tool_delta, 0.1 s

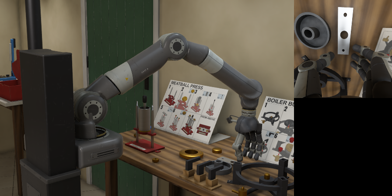R 422 595 1606, -2 100 -2, 75 3 66, 52, tips 0 -39 175, 30 36 178, 0 36 178, -30 37 178. Base. Camera 654, 0 21 98, 100 0 0

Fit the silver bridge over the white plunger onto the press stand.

R501500499500500500502t500498500i500501500m500501500r500501500 B500500500
